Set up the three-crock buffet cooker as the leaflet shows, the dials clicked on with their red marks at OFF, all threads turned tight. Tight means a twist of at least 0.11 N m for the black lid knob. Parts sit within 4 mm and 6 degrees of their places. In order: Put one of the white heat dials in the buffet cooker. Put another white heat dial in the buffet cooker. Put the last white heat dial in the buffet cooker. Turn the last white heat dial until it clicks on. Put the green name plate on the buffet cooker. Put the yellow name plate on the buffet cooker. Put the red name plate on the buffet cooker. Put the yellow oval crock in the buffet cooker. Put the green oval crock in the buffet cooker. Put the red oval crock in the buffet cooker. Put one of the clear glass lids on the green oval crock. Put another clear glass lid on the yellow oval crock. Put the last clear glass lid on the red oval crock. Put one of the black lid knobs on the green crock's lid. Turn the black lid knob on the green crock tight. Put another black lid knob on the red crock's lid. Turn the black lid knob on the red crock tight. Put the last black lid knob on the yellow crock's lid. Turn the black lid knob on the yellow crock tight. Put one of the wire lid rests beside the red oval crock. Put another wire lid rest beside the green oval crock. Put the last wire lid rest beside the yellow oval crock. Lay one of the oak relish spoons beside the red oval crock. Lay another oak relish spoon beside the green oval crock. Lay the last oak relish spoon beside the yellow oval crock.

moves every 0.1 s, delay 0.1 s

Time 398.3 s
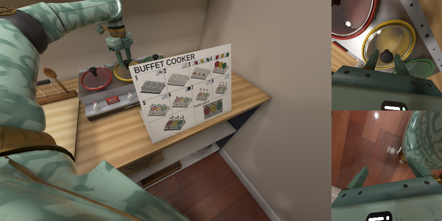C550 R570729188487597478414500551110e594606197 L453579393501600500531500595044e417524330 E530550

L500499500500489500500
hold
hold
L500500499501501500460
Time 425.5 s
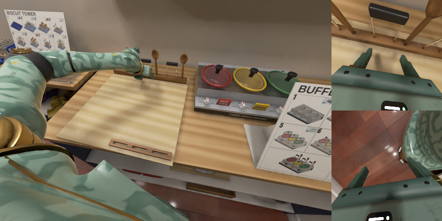C550 R570729188487597478414500551110e594606197 L474603402515577563597500476078e408545327 E530550

L499499500
hold
hold
hold
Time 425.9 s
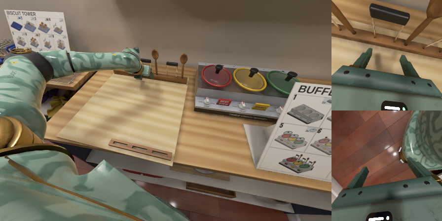C550 R570729188487597478414500551110e594606197 L474603402515577563597500476078e408545327 E530550

L501509506500500499500
L503517511499500498500
L503515512499500498500
L503509510
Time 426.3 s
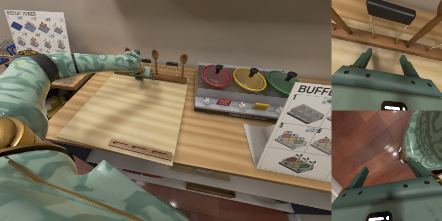C550 R570729188487597477414500551110e594605197 L475608406517577562597498476078e411547328 E530550

L502503509
L502501508
L501500509
L502499514
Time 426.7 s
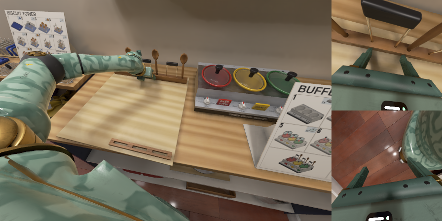C550 R570729188487597478414500551110e594606198 L476609409517577562597498477078e414548330 E530550

L503500516
L503499517
L502499518
L502498519
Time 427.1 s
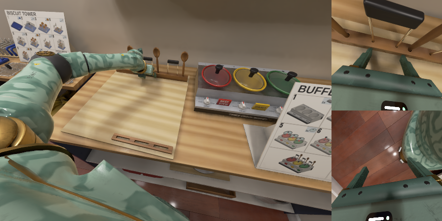C550 R570729188487597478414500551110e594606198 L477609416517577562597498476078e419549332 E530550

L503499518
L503499518
L502499516
L502499515
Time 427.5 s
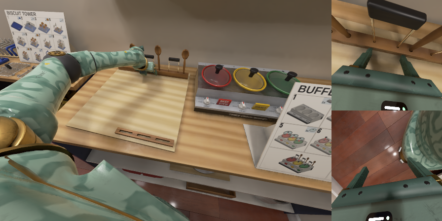C550 R570729188487597478414500551110e594606197 L478609423517577561597498476078e425550334 E530550

L502499514
L502499512
L501499510
L501500508
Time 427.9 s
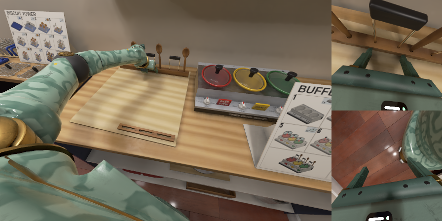C550 R570729188487597478414500551110e594606197 L478609428517577562597497476078e430551335 E530550

hold
hold
L499498499
L499497497
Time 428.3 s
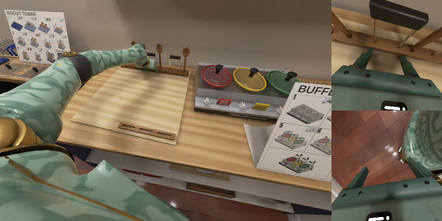C550 R570729188487597478414500551110e594606197 L479609428517577562597497476078e431551335 E530550

L499498496
hold
hold
hold
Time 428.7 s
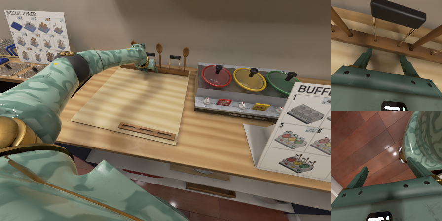C550 R570729188487597478414500551110e594606197 L479609427517577562597498476078e429551335 E530550

L498494493
L496486486e482488496
L495475485502500500500
L496467489503500500500
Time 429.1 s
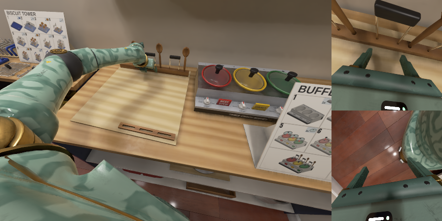C550 R570729188487597478414500551110e594606198 L477603423517576563597498476078e423547333 E530550

L498461499504500500500
L500459507505501500500
L500463509504501500500
L500468508504500500500
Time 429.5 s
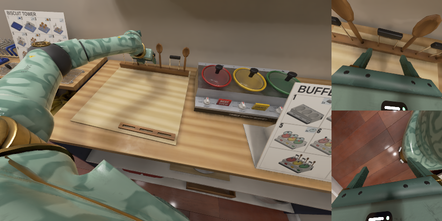C550 R570729188487597478414500551110e594606197 L477587424517572567597499475078e420542333 E530550

L500478506503500500500
L500486504
L500493502501500500500
hold
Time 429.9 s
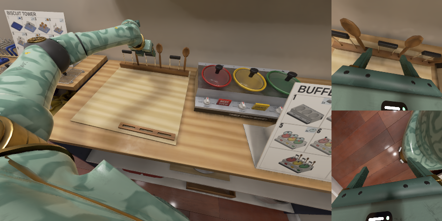C550 R570729188487597478414500551110e594606197 L477580426517570570597500475078e420540333 E530550

hold
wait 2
L501503505500500499500
L503507512500500498500
L504511517500500498500
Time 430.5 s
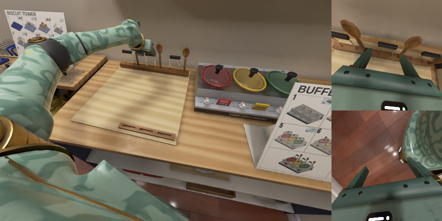C550 R570729188487597478414500551110e594606198 L477581428518569570597499475078e423541334 E530550

L504512518
L504509515
L503506510
hold
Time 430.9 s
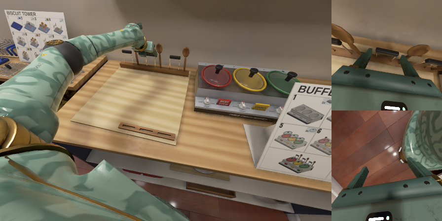C550 R570729188487597478414500551110e594606197 L479586435519569569597498475078e430544336 E530550

L500500501
hold
hold
L500499500500500500460
L499499500500500500460
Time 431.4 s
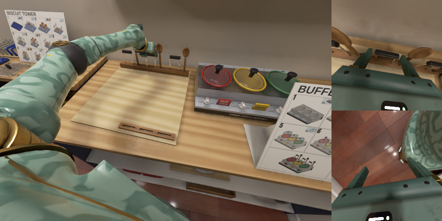C550 R570729188487597478414500551110e594606197 L479587436519569570597498475076e431544336 E530550

L499499499500500500460
L500499499500500500490
L500500499500500500490
L500500499500500500490
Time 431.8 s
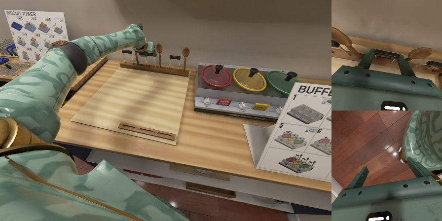C550 R570729188487597478414500551110e594606197 L479587436519569570597498475065e431544336 E530550

hold
hold
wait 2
L498488500499500498500e498492500
L495477501498500495500
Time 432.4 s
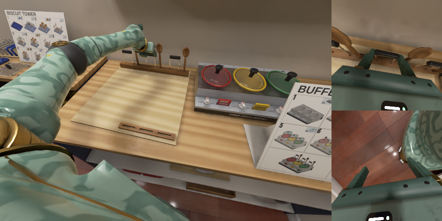C550 R570729188487597477414500551110e594606197 L479585436520569570597497475065e430543336 E530550

L494472501498500494500
L494475499499500495500
L494479491
L494483481
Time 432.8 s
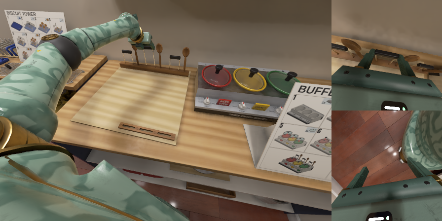C550 R570729188487597478414500551110e594606197 L476574434524569568596490475065e426539335 E530550

L492480472500496500500
L490472468500492501500
L490465469500488502500
L489460472501484502500
